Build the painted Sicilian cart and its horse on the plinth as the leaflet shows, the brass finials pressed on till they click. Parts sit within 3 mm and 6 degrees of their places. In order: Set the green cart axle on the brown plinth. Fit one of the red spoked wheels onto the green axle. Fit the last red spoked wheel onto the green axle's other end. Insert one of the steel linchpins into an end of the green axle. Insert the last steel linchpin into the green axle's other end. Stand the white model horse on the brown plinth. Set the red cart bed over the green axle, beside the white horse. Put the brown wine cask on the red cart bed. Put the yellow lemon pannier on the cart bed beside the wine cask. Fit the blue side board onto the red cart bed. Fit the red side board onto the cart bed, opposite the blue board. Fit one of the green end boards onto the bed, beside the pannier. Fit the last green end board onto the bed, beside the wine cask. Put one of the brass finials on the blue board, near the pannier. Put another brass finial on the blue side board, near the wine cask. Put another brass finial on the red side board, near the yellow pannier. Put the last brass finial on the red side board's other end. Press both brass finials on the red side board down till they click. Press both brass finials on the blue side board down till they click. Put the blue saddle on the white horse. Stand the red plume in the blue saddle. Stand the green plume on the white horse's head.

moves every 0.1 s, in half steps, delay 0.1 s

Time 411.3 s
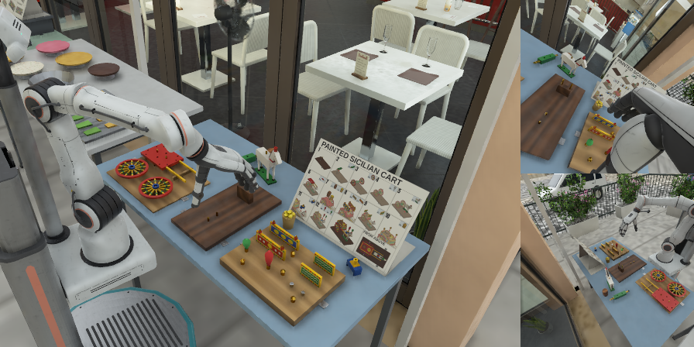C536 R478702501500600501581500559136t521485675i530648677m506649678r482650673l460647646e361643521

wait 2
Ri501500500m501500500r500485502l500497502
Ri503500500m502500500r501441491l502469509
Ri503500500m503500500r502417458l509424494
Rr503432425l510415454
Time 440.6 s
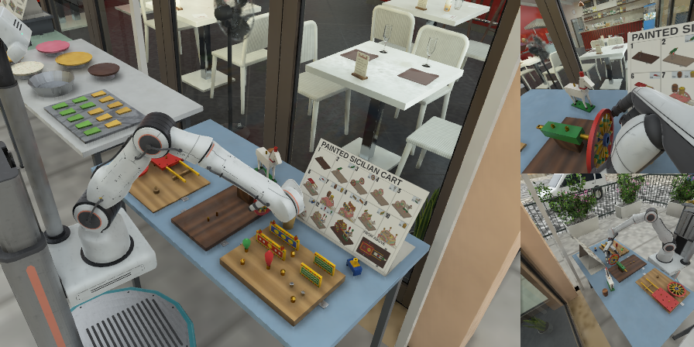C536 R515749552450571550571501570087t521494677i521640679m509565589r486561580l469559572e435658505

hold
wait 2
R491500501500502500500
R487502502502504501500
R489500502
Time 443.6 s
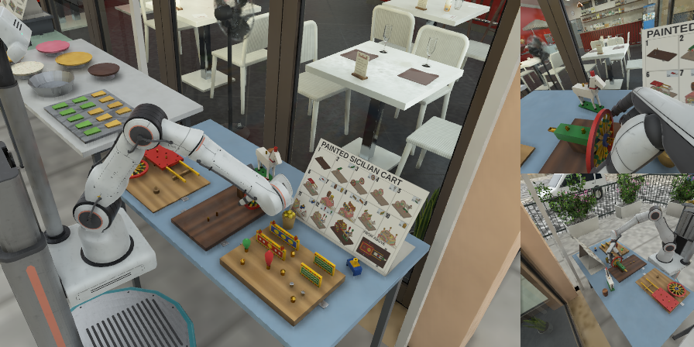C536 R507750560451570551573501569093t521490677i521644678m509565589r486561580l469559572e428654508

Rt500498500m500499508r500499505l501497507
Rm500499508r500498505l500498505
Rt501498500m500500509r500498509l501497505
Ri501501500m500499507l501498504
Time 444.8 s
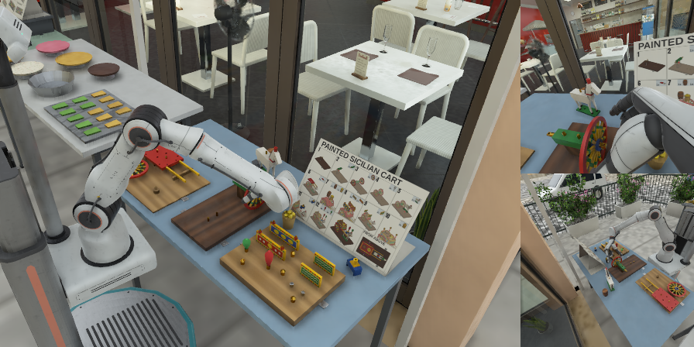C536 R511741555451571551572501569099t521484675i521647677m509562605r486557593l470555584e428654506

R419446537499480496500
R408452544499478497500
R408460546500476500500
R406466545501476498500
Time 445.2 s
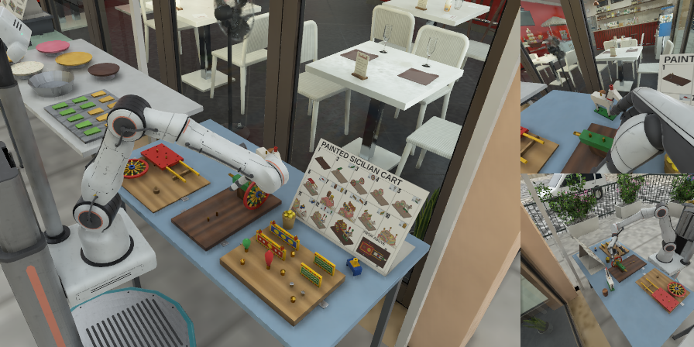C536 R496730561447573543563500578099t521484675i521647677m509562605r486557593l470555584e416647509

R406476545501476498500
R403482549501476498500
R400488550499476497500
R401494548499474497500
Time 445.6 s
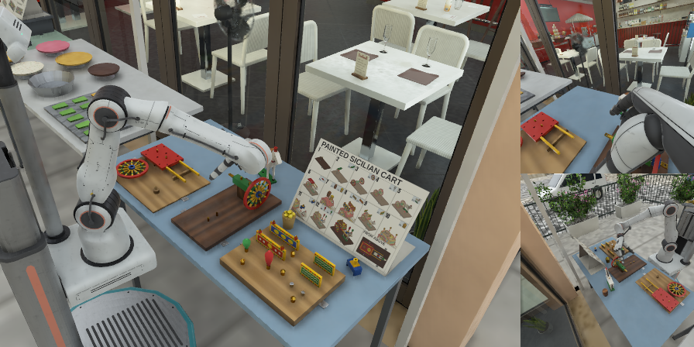C536 R475724570442574534549498587099t521484675i521647677m509562605r486557593l470555584e404643512

R401496548501474498500
R403498549500476500500
R400498550501476498500
R398500549501476498500
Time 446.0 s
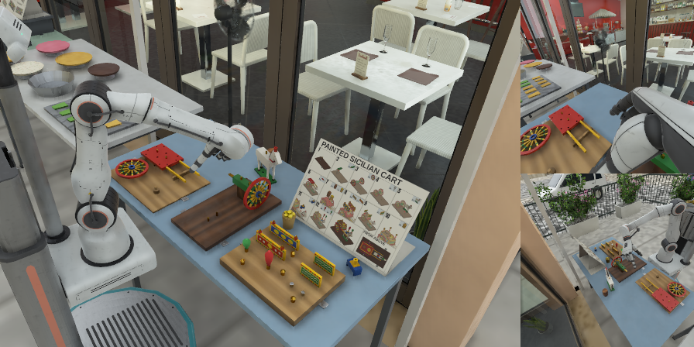C536 R454724580439576522532498595099t521484675i521647677m509562605r486557593l470555584e392641513

R401498546501476498500
R403498547501476498500
R401502548501476498500
R401508548501478498500
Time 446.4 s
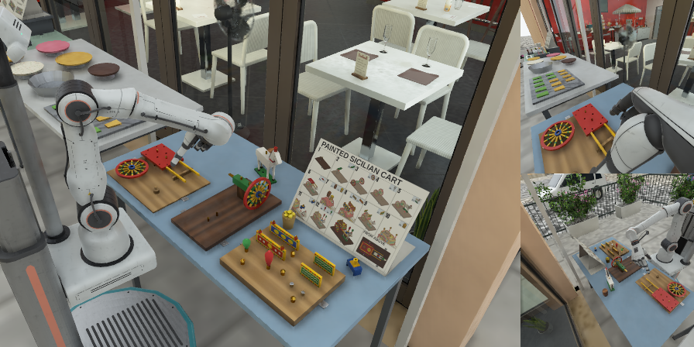C536 R433724590438578510514499599099t521484675i521647677m509562605r486557593l470555584e383640512

R403514547501478498500
R404524545501480498500
R406536544501482498500
R411546541503482497500
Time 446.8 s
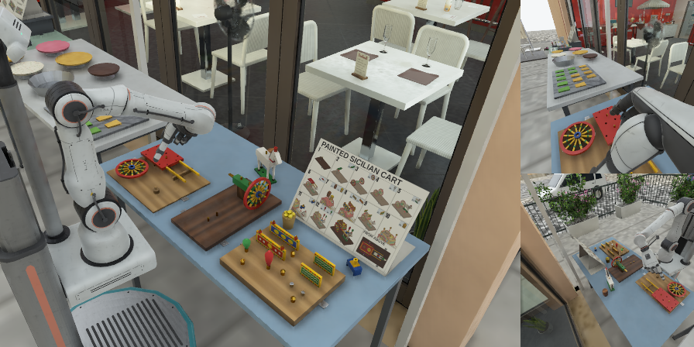C536 R411727599439579498496500600099t521484675i521647677m509562605r486557593l470555584e379640510

R417556537503484499500
R422566536503486499500
R424570535503488499500
R427568532503490499500
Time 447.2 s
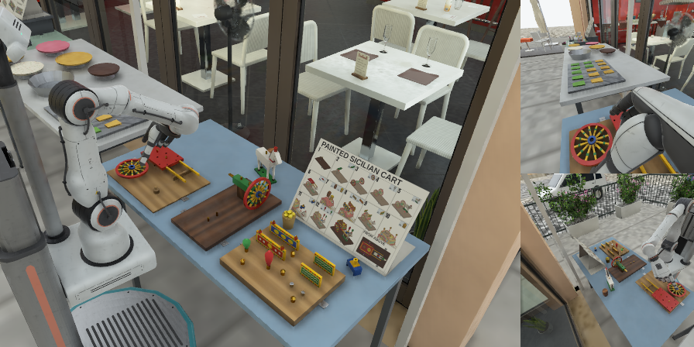C536 R394739608442581489483501598099t521484675i521647677m509562605r486557593l470555584e383640513

R438560527503490499500
R453546520503494499500
R473524510503498499500
R491508501
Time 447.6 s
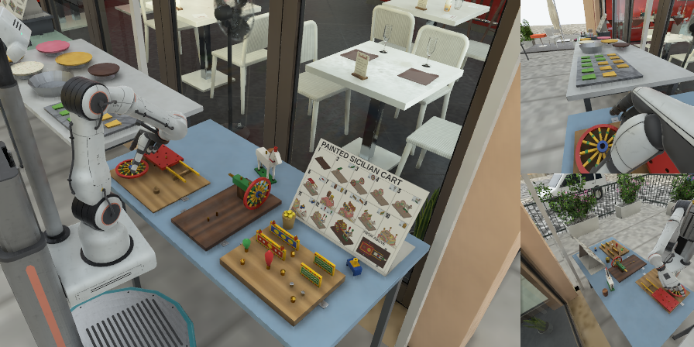C536 R380752614444581484474501597099t521484675i521647677m509562605r486557593l470555584e387641521

hold
hold
hold
hold
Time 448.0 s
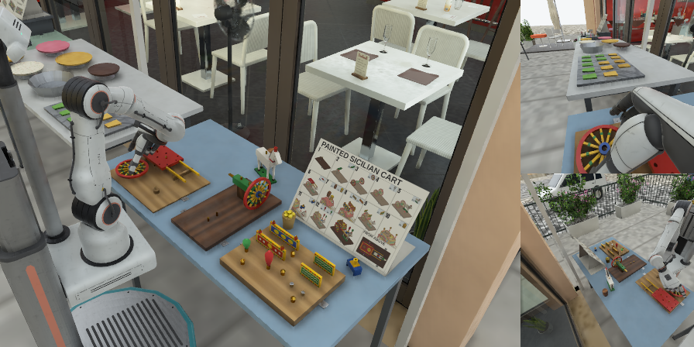C536 R379753614444581485474501597099t521484675i521647677m509562605r486557593l470555584e387641521

R501500496
hold
R501500498
R501500498
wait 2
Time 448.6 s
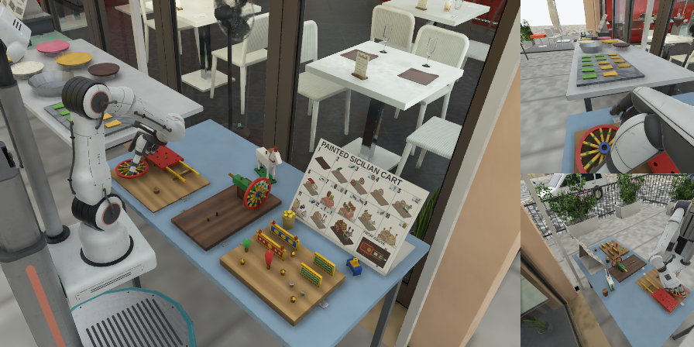C536 R379753614444581485474500597099t521484675i521647677m509562605r486557593l470555584e387641521

R501520498
R501542498
R501548498
R501536498
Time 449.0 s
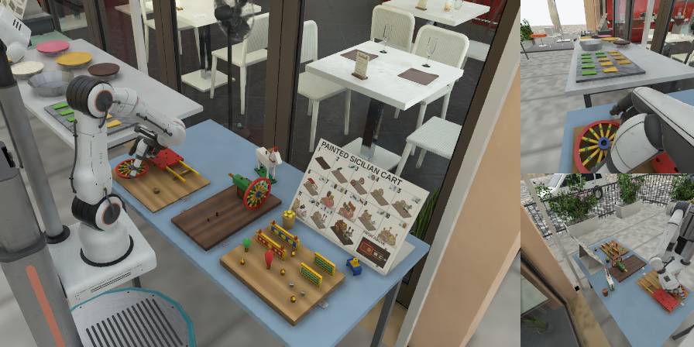C536 R379759614444581484474501597099t521484675i521647677m509562605r486557593l470555584e389641524

R501520498
hold
hold
Rt500506502i500497501
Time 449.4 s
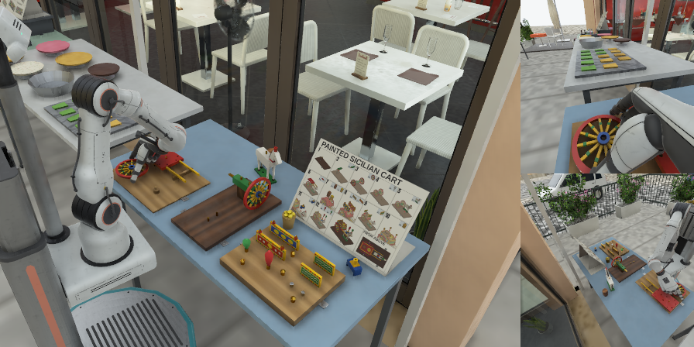C536 R379763614444581485474501597099t521484675i521647677m509562605r486557593l470555584e391642528

Rt500509502i500492502
Ri500489501
Rt500501500i500494500
Rt500503502i500499501
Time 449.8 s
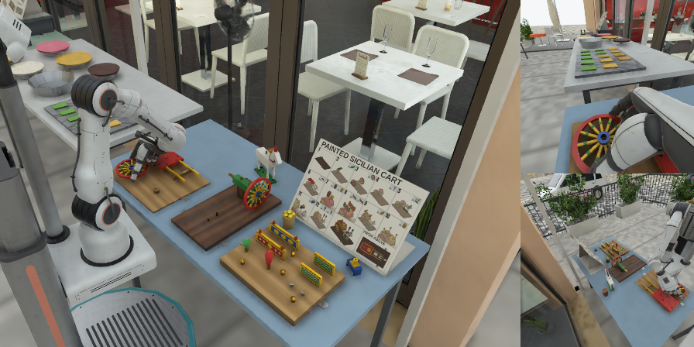C536 R379763614444581485474501597089t522490676i521639678m509562605r486557593l470555584e391642528

Rt500510503i500493503m500500497r499501497l501501497
Rt499516504i500485504m500499495r500500496l501501496
Rt499516503i500482503r500500496
Rm500500495r500500496l501501496
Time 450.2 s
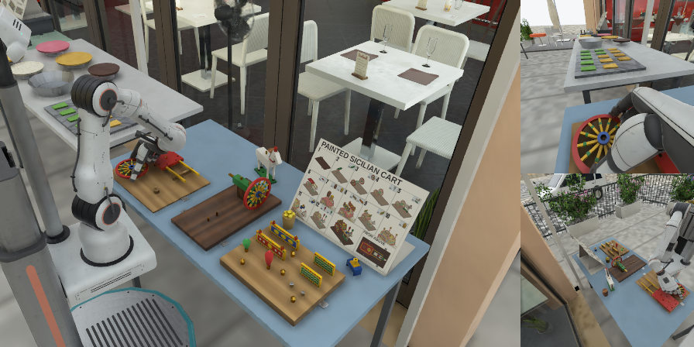C536 R380763614444581485475500597087t522491677i521639679m509561601r486557590l470556581e391642528

Rt499517503i500485502m500500495r500500496
R501498496t500520504i500487502m500500496r500501496l500501497
R501484496t500519504i500488502m500500496r500501496l500501497
R501468496m500500496r500501496l500501497
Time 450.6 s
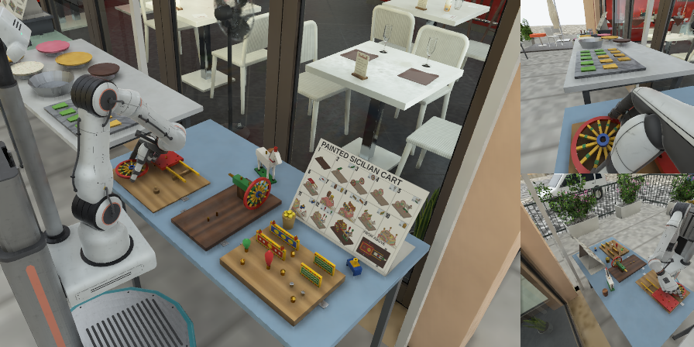C536 R380762614444581485475500597087t521489677i522635680m509561596r486557585l470558577e391642528

R499460497t500519504m500500496r499501496l500501497
R499462502t500512502i500499500m500501497l500501497
R499474502i500503499m500502498r499502498
Rm500502498r500502498
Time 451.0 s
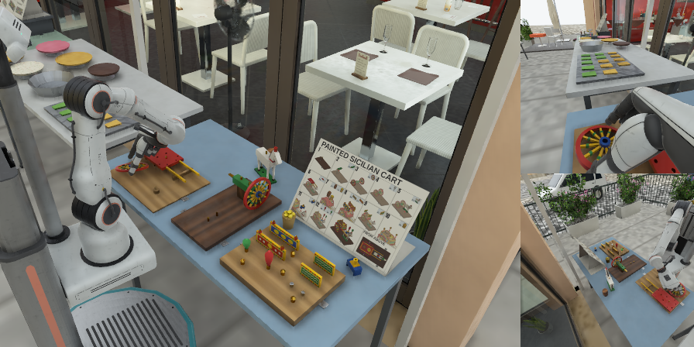C536 R380755614444582485475501597067t522501680i522617683m509562591r486558581l469559573e388641523

Rr500502499
Rm500501499r500502499
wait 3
Rt500503501i500509499m500500501r500500501l500500501
Rt500495499i500519497m500498507r500497504l501497503
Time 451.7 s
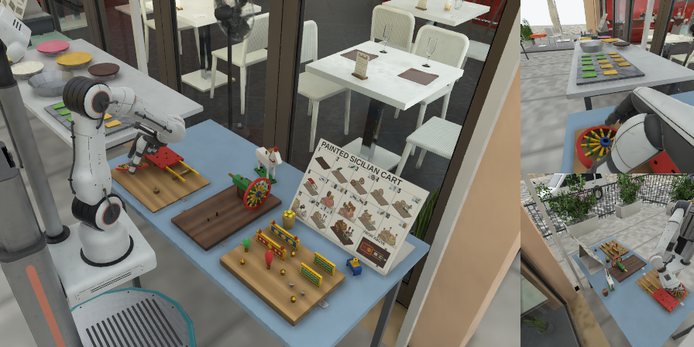C536 R380754614444581484474501597066t522502680i522615683m509564589r486561580l469559572e388641522

Rt500486497i500528495m500501510r500496510l501498506
Rt499483496i499527494m500499513r500497511l501498507
Rm500499510r500499508l500499505
Rr500500503
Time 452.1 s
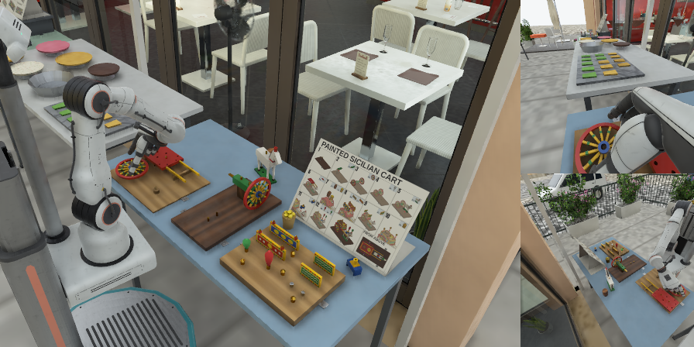C536 R379754614444581485474501597091t522490677i522641679m509563600r486557589l470557579e388641522

Rr500500502l500500502
Rl501500502
Rl501500502
Rl501500502
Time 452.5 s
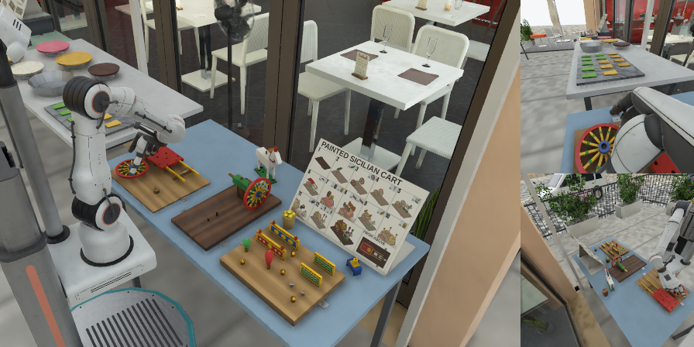C536 R379754614444581485474500597099t521484675i521648676m509562605r486557593l469556582e388641522

Rl500500502
hold
hold
hold
hold
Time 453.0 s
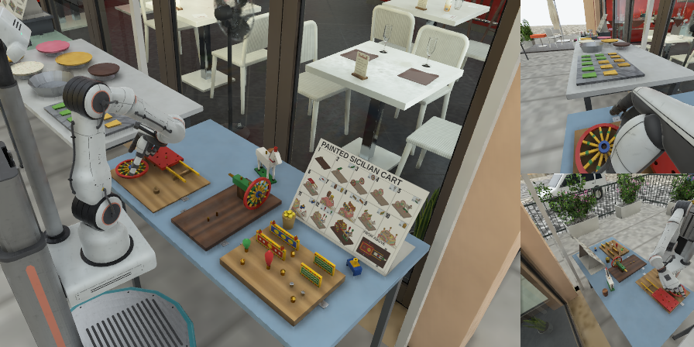C536 R379754614444581485474500597099t521484675i521648676m509562605r486557593l469556585e388641522

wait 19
R501494498500498500500
R501490498
R501492498500498500500
hold
hold
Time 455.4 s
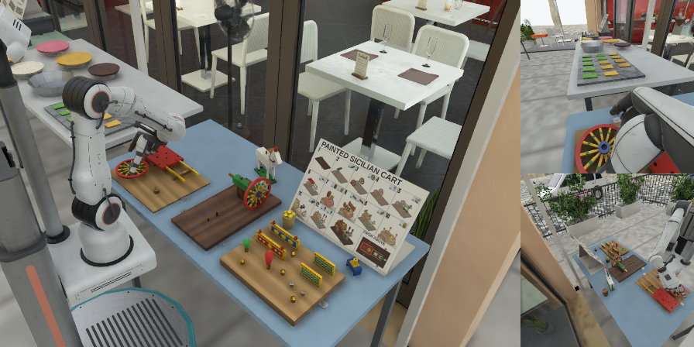C536 R380753614444581484473501596099t521484675i521648676m509562605r486557593l469556585e387641522

hold
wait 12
R501520498
R498540499502500501500
R499546497
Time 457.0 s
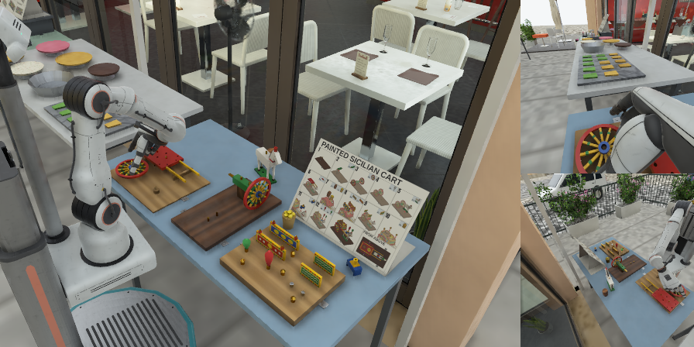C536 R380755614444581484473501596099t521484675i521648676m509562605r486557593l469556585e388641523

R501538498
R501520498500500500500
R501506498
hold
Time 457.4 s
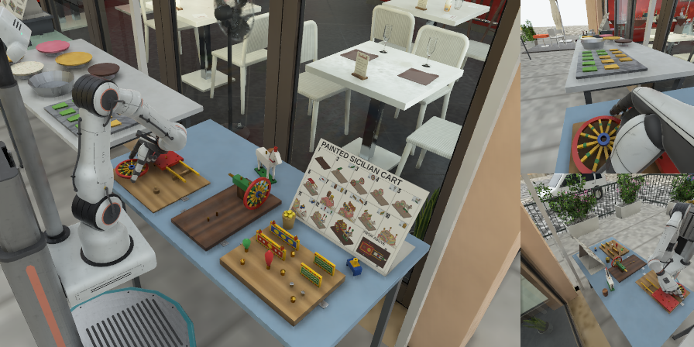C536 R379763614443581484473500596099t521484675i521648676m509562605r486557593l469556585e391642529

Rt500509502i500497501
Rt500511502i500492502
Ri500488501
Rt500501500i500494500
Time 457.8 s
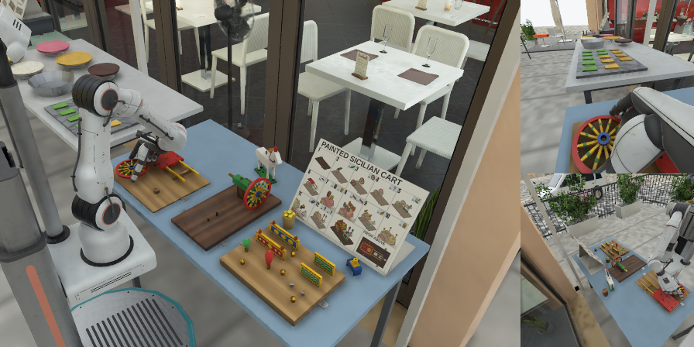C536 R379763614444581484473500596090t521491677i521644678m509562605r486557593l469556585e391642528

Rt500503501i500499501
Rt500511502i500493503m500500497r500501498l501500498
Rt500518503i500485503m500499495r500500496l501501496
Rt501520503i501482503r500500496
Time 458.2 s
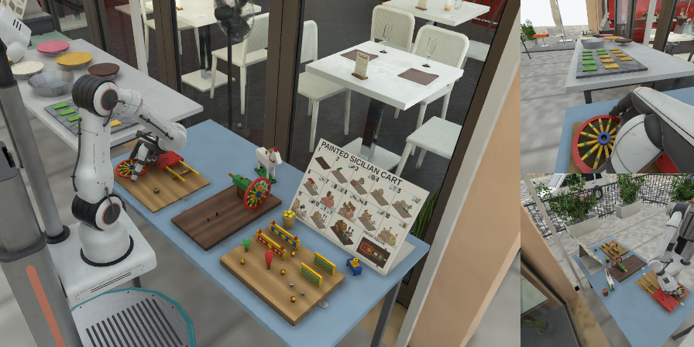C536 R379763614444581484473500596087t521493677i521640679m509562605r486557593l470556584e391642528

Rm500500495r500500496l501501496
Rm500500495r500500496l501501497
R501496498m500500496r500500496l500501497
R501482498m500500496r500501496l500500497
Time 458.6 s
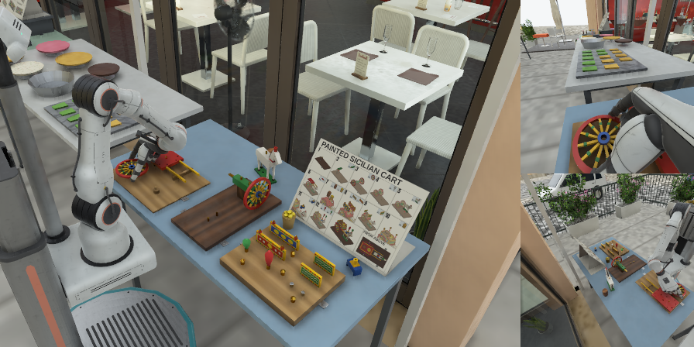C536 R379763614444581484473500596085t521494677i522638679m509561598r486557587l470557579e391642528

R501466498m500500496r500501496l500501497
R501460498m500500496r499501496l500501497
R499462497m500501496r499501497l500501497
R499476497
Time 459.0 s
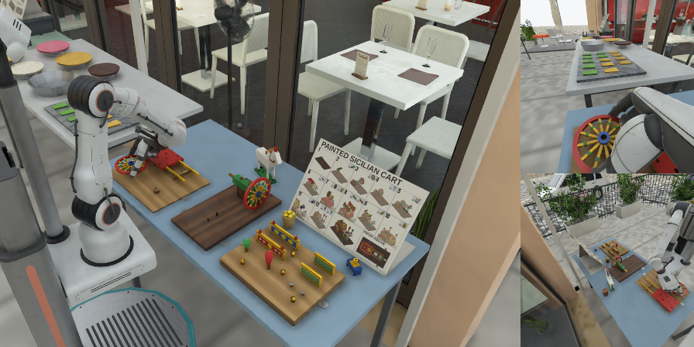C536 R380757614444581484473500596084t521494677i522639679m509561593r486558582l470559575e389641524

Rm500502498r500502498l500501498
hold
hold
R517486495496504492500r499502499
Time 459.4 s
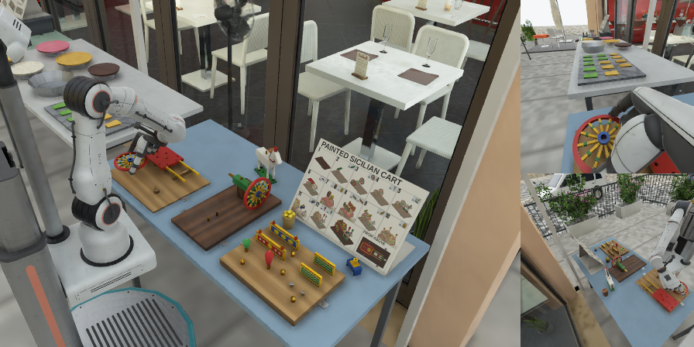C536 R379754614444581484473500596085t521494677i522639679m509563589r486560580l469560572e388641523

R532474492493508483500
R548462489492510474500
R556460486487512470500
R560456485486512468500
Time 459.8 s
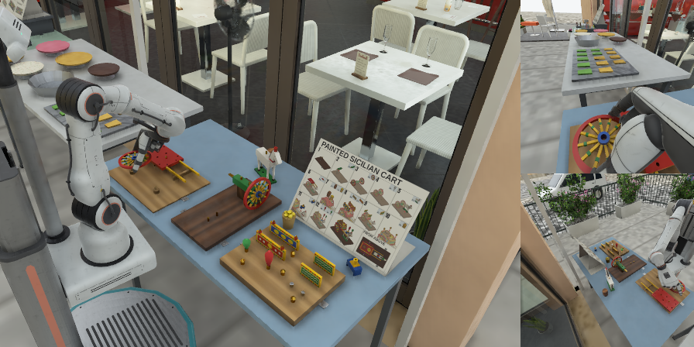C536 R386750612452586483478507597085t521494677i522639679m509564589r485561579l469560572e384640516

R560458487487512466500
R560464487487512466500
R560466487487512466500
R562470488487512466500
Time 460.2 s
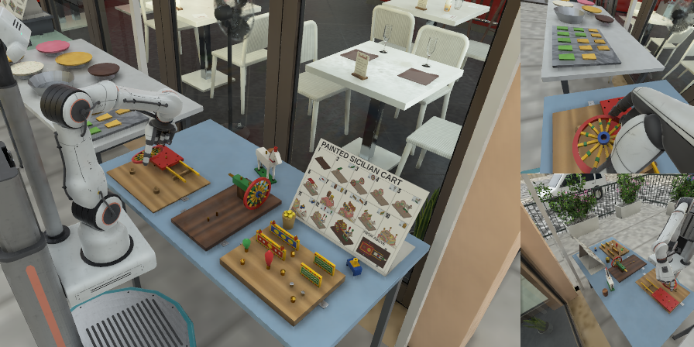C536 R400742609471593478491520598085t521494677i522639679m509564589r485561579l469560572e379640507

R562472488485512465500
R560474487485512465500
R560476487487512466500
R560478487487512466500
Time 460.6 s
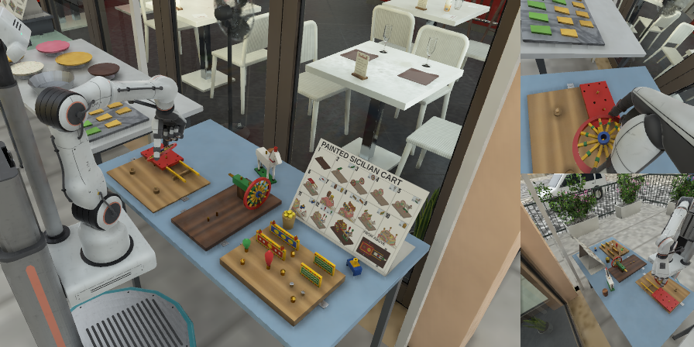C536 R414737606492595470508531595085t522494677i522639679m509564589r485561579l469560572e377641503

R562478488485514465500
R561478490485512465500
R559480489485512465500
R559480489487512466500
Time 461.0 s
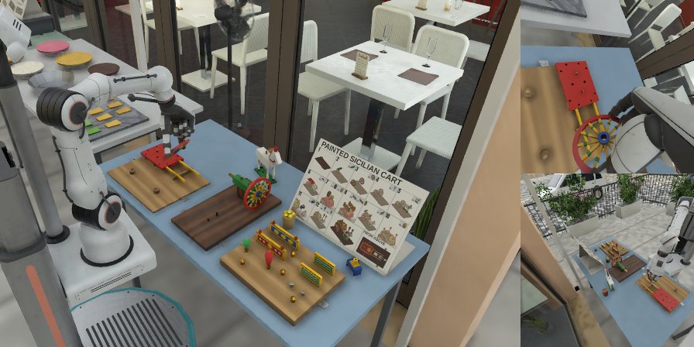C536 R428732603511591460526536590085t522494677i522639679m509564589r485561579l469560572e378640504

R562480488485512465500
R563482488485512465500
R563484488485512465500
R569488486485512465500
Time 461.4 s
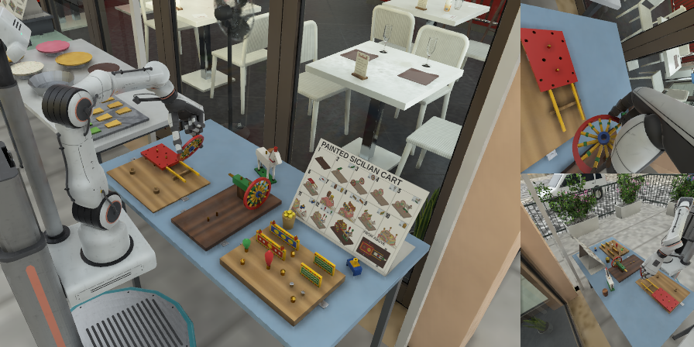C536 R443727600528582450543536583085t522494677i522639679m509564589r485561579l469560572e380640508

R576496484485512465500
R584508483485512465500
R591516483485512465500
R580518483486510472500
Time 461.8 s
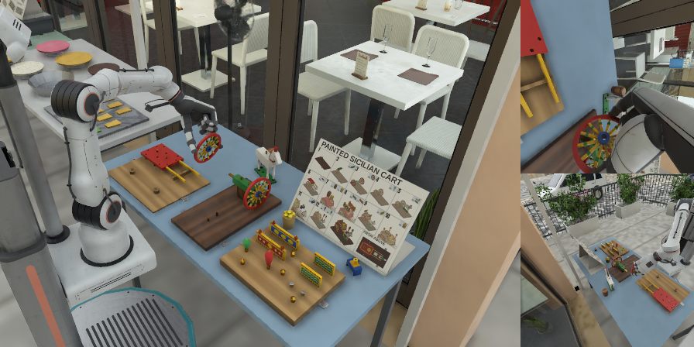C536 R460726597541568438560531574085t522494677i522639679m509564589r485561579l469560572e383640516

R565516485491508478500
R535508491495502485500
hold
hold
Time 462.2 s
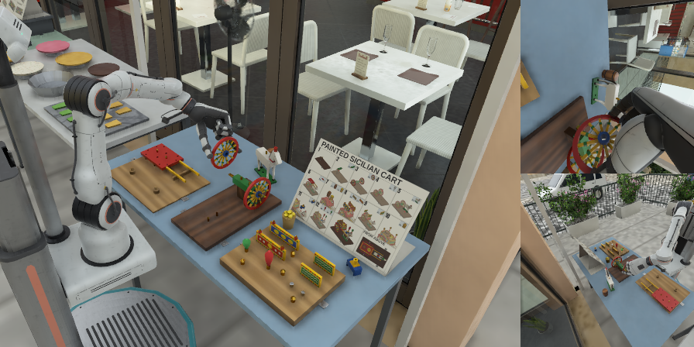C536 R474728594546557431569526567085t522494677i522639679m509564589r485561579l469560572e387641525

R499500497
R501504498
R501520498
R501542498
